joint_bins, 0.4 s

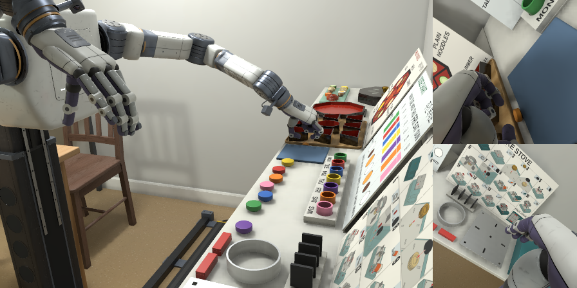R joints 85 80 -59 126 -101 86 -136, 460 -333 301, 0 0 -100, 100 0 0, 96, tips 15 -12 123, 21 106 124, 4 106 125, -13 107 122, -28 104 102. L joints 68 64 -87 89 38 -50 41, 619 458 25, 4 34 -94, -100 0 -4, 17, tips 17 -25 106, 17 -69 108, 6 -44 74, -10 -40 66, -21 -39 60. Torso joints 688. Base. Camera 848 -796 459, -38 87 -33, 92 38 -5

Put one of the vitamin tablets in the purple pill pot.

128 128 128 128 128 128 128 255 128 128 128 128 128 128 128 128 128 128 128 128 128 128 128 120 123 128 120 120 135 134 43 128 128 128 128 128 128 128 128 128 128 128 128 128 128 128 128 128 128 128
